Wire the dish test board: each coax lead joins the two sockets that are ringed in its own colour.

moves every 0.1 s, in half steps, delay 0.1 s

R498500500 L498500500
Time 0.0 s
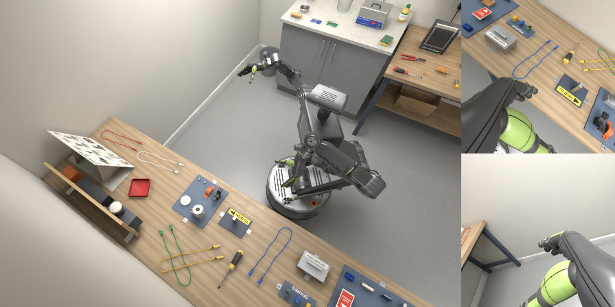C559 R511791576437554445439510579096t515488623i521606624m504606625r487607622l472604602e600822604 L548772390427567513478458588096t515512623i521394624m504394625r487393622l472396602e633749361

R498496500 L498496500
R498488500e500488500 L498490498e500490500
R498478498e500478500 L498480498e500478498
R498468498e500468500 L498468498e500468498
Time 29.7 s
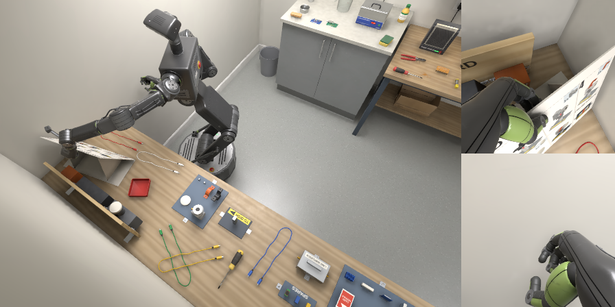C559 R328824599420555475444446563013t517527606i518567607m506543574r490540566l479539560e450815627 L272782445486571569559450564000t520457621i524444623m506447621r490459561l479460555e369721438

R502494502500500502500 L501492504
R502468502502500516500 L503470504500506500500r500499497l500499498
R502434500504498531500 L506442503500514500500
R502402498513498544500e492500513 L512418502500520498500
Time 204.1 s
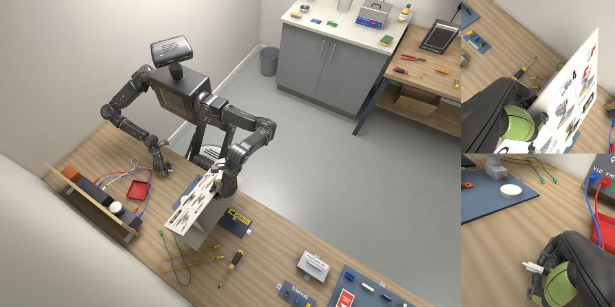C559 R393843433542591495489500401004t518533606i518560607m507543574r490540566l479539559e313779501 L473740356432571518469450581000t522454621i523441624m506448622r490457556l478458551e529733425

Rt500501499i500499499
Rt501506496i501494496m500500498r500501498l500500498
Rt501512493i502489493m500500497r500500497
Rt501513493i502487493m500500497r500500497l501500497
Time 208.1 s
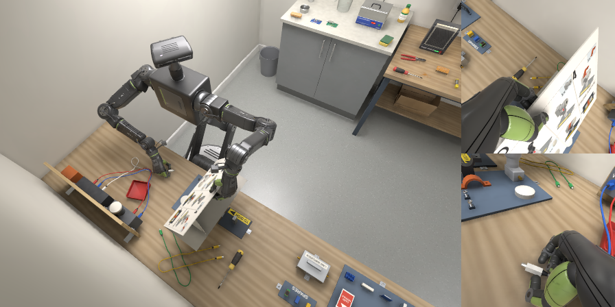C559 R394843432542591502506499400009t518529606i518564607m506543574r490540566l478539560e312774498 L473740356432571518469450581000t522454621i523441624m506448622r490457556l478458551e529733425

Ri500496501
Rt499498500i500496500
Ri501495500
Rt500497500i501495500
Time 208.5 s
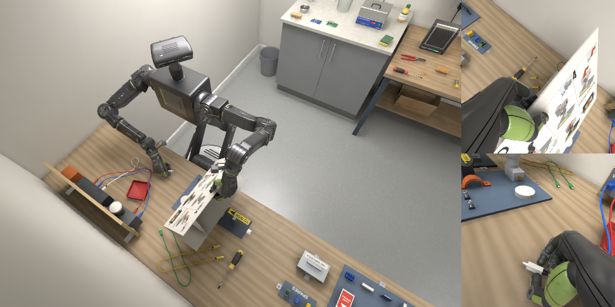C559 R394843432542591502506499400005t518532606i518560608m506543574r490540566l478539560e312774498 L473740356432571518469450581000t522454621i523441624m506448622r490457556l478458551e529733425

hold
Rt500502500i500499500
Rt501509497i501495496m500500497r500500498l501500498
Rt501514494i502490493r500500497
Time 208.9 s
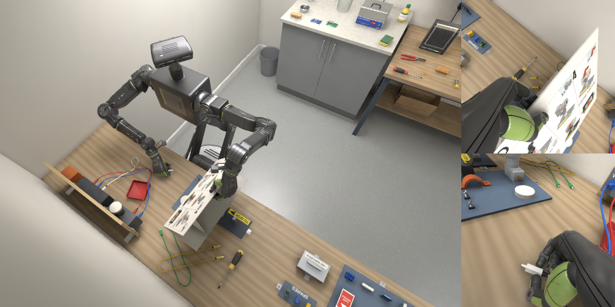C559 R394843432542591502506500400005t518530606i519556607m506543574r490540566l478539560e312774498 L473740356432571518469450581000t522454621i523441624m506448622r490457556l478458551e529733425

Rt501514493i502488492m500500497r500500497l501500497
Rt501513494i502486493m500500497r500500497
Rm500500497r500500497l501500497
Rt501513493i502486492m500500497r500500497
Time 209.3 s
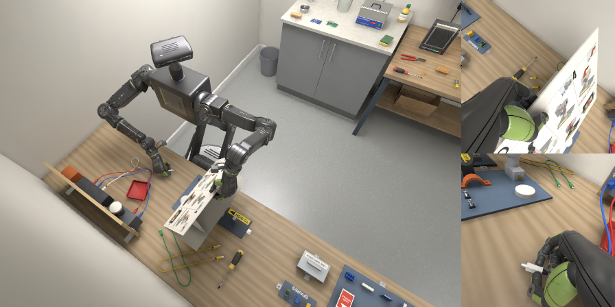C559 R394843432542591502506500400001t518534605i520556607m506543571r490540562l479539557e312774498 L473740356432571518469450581000t522454621i523441624m506448622r490457556l478458551e529733425

Rm500500497r500500497l500500498
R494486503502502500500t502515491i504484490m500500497l500501498e497486496
R486456502502504500500t502516491m500501498r500501499e486464496
R478418501502514500500i504483489r500502499l500501499e478446501
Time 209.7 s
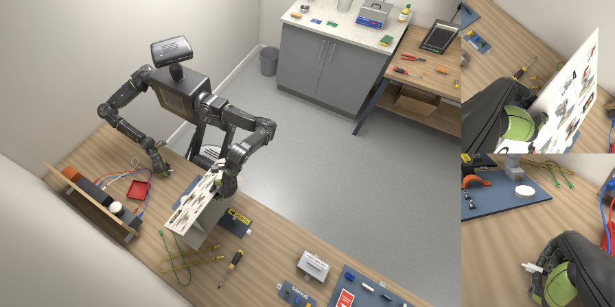C559 R393842432542591503506500400000t518534606i519556607m507543567r490540559l479540554e312773497 L473740356432571518469450581000t522454621i523441624m506448622r490457556l478458551e529733425

R470388500506528501500t502516490i504483488m500501499l500501499e475436505
R466370500508538503500t502515491i504484489m500501498r499501499e478426501
R464366499510542503500t502517489i504482487r499501498l500501499e484422496
R462368499510542503500t501518489e491422495
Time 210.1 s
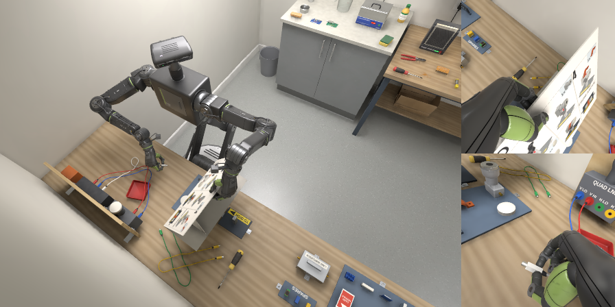C559 R387820431541591498487504401001t518534606i519556608m507545565r490542558l479541553e307759498 L473740356432571518469450581000t522454621i523441624m506448622r490457556l478458551e529733425

R458370501510544501500i505481486r500501499e494416497
R443374503510548501500t502519488i505480485m500499501e493412507 Le500502500
R426386509512552500500r500500501e491422523
R407402517512556498500t502520487i505479484l501499501e487432543
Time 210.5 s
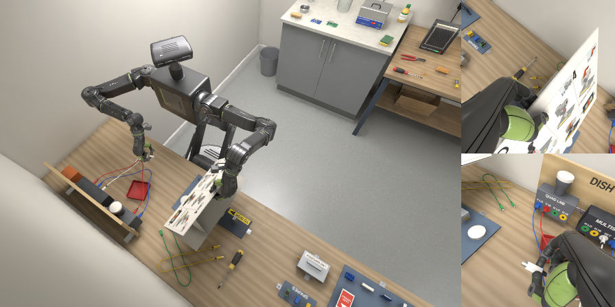C559 R378793431539592491456510411001t518535606i519556608m507545564r490543557l478542552e304742499 L473740355432571518469450581000t522454621i523441624m506448622r490457556l478458551e529733425

R392426523510558497500m500500501
R378446527508558497500i505478483
R371466530508556497500t502521486i505478482
R367480530508556497500
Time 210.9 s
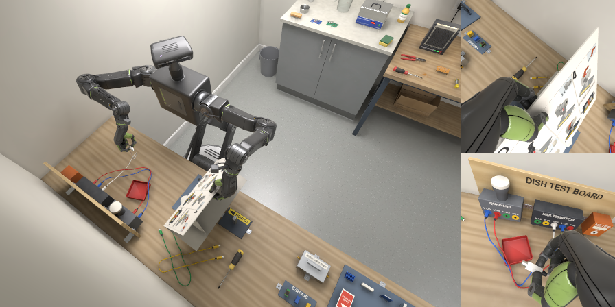C559 R355776435536592483424518438000t518535606i519556608m507544565r490542558l479541553e300732512 L473740356432571518469450581000t522454621i523441624m506448622r490457556l478458551e529733425

R369492530508556497500t502522485i505477481e489500559
R371506530508558497500e492502551
R375526529506560497500t503523484i506476480m500500499e493514541
R382550523506560497500e495522524
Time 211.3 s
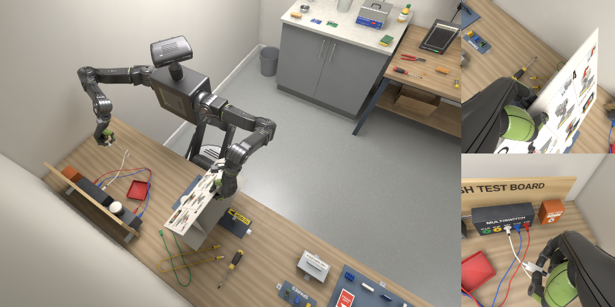C559 R326775440530592474406524476000t518535606i519556608m507544565r490542558l479541553e298732526 L472740356432571518469450581000t522454621i523441624m506448622r490457556l478458551e529733425

R391572518506558499500t502524483i506476479
R405590514506556501500i506475478l500501499
R416602512504554501500
R422606508504550501500t503525482i507474477r500500499
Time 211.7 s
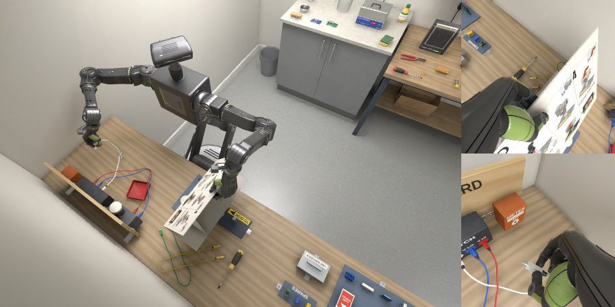C559 R302789444519593468405526519000t518535606i519556608m507544564r490542558l479541553e297738529 L473740356432571518469450581000t522454621i523441624m506448622r490457556l478458551e529733425

R429604503504544501500e502534466
R435596492502534500500t503525481i507474476
R440586480502524500500t503526480i507473475m500501499
R451574476500512500500
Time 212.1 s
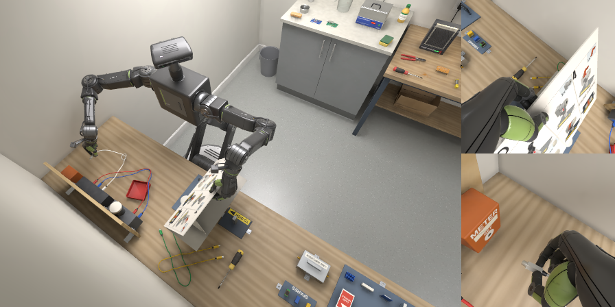C559 R286813443509594466417526550000t518535606i518556608m507544564r490542557l478542552e297747523 L473740356432571518469450581000t522454621i523441624m506448622r490457556l478458551e529733425

R459562473i507472474r500501499
R472540478t503527479i507472473
R489516491
R498502500t503526480m500500499l500500499
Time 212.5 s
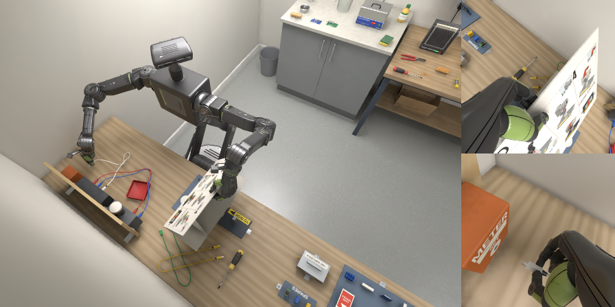C559 R277826438508594466420526554000t518536606i519557608m507545564r490543557l478542552e299753514 L472740355432571518469450581000t522454621i523441624m506448622r490457556l478458551e529733425

Rt502522484i506475478m500500498r500501498
Rt501519487i505477481m500501497l500501498
R493496493t500515491i504481485r500501498e505494491
R478492479498496502500t500511493i504483488m500500499e507494477
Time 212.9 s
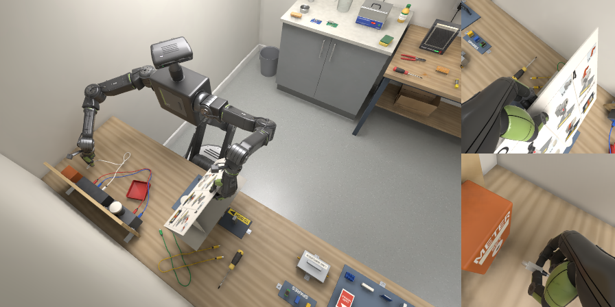C559 R276827438507594466420526554000t518536606i519556608m507546562r490544555l478542550e300754514 L473740356432571518469450581000t522454621i523441624m506448622r490457556l478458551e529733425

R472492468m500499501e510496469
R474498466498496502500t500512493r500500501l500499501
R479492471
R486496484
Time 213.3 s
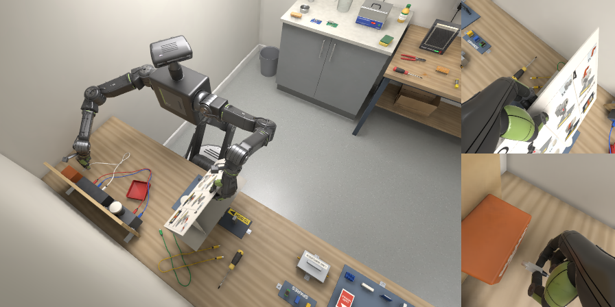C559 R271826431507593465418526552001t518535606i519556608m507545561r490544554l478542550e301753508 L472740355432571518469450581000t522454621i523441624m506448622r490457556l478458551e529733425

R491498491
R495498495
R495496493t501514492i504483487m500500501
R493496491t502518489i505480484r500499500
